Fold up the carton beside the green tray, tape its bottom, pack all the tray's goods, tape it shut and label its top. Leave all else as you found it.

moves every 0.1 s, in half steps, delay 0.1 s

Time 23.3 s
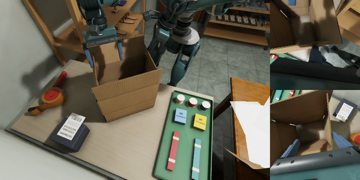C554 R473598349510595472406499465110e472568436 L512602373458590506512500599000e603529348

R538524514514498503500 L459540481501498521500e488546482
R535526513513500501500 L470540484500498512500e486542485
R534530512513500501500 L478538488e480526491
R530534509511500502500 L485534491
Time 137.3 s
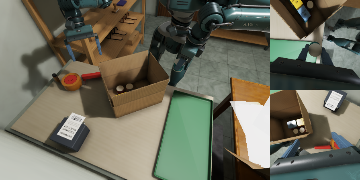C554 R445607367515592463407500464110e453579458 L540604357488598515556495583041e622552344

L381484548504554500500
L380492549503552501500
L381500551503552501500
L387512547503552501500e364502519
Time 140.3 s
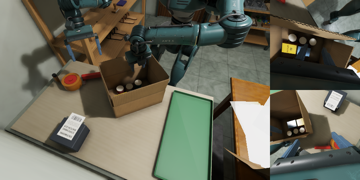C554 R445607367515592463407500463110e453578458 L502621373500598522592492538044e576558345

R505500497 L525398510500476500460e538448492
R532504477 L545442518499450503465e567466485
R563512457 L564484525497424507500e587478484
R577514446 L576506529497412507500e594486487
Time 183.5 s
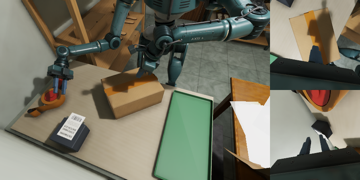C554 R409638335506532405537587532030e464629433 L502620352463593504511500599000e597562358

R558510446456480562500
R564522449461484554500
R579544456476490532500
R583560466492496513500
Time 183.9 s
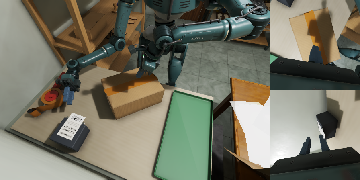C554 R423643324510509401500600509030e473630429 L502620352463593504511500599000e597562358

R555542481
R520516494
hold
hold
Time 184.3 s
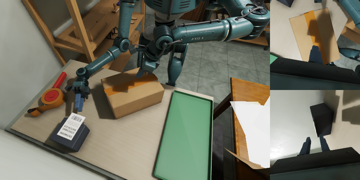C554 R430649322510508401499600508030e477631428 L502620352463593504511500599000e597562358

R499506479
R497512462
R498508456
R500506464
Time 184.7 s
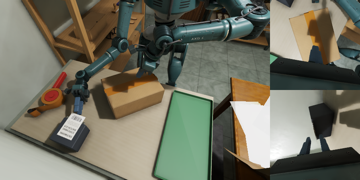C554 R429651316510508401499600508030e474628423 L502620351463593504511500599000e597562358

R503500479
hold
R500500500
R498502501500500500470
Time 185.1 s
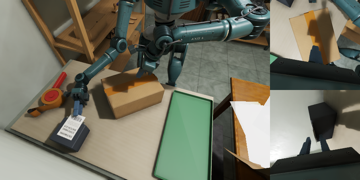C554 R430651313510509401499600509030e474626421 L502620352463593504511500599000e597562358

R500500500
hold
hold
hold
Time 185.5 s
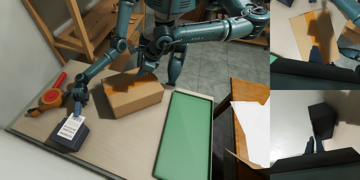C554 R430651313510508401499600508001e474626420 L502620352463593504511500599000e597562358

hold
hold
hold
R499484506
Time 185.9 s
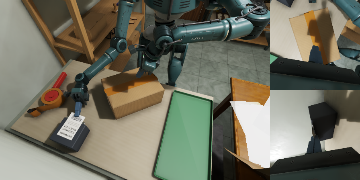C554 R430650313510508401500600508000e474626420 L502620352463593504511500599000e597562358

R498462511
R499430513
R501406509
R507390507e512506507
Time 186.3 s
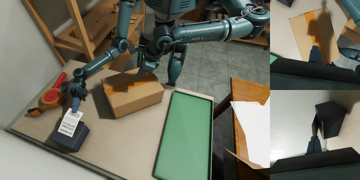C554 R430637315510509401499600509000e475629424 L502620352463593504511500599000e597563358

R519388514500496500500
R552408533503484501500
R582436554504470500500
R603466567504462500500
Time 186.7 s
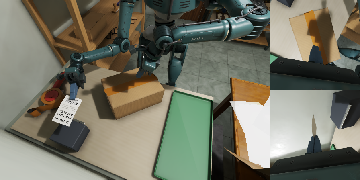C554 R440618322521511403498599511000e478631428 L502620352463593504511500599000e597563358

R610482574504460500500
R614490576507460500500
R612492578507460500500
R613500579504458500500e520514546
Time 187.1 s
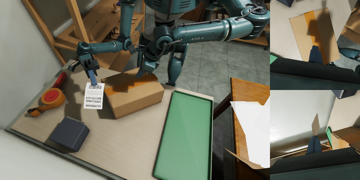C554 R463615338546516413494599515000e481635439 L502620352463593504511500599000e597563358

R612512580504458500500e526514548
R609526580504460500500
R600538578506464498500
R573548572504472500500
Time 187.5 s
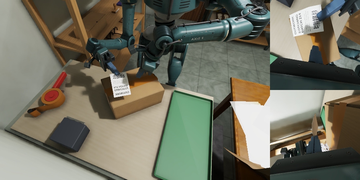C554 R485619354568519429490598517000e487638451 L502620352463593504511500599000e597563358

R541556564503480501500
R510558553
R492556543
R485546536499498498500
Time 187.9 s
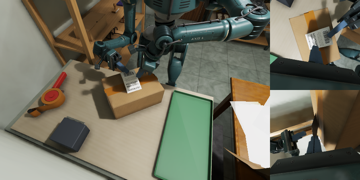C554 R489631366573520435488598517000e489638462 L502620352463593504511500599000e597563358

R486534530e505498523
R492518517
R499506506
hold
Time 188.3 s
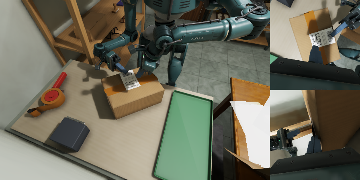C554 R487636370574519436489598516000e490638465 L502620352463593504511500599000e597562358

hold
L466526525
L434552550
L432564553
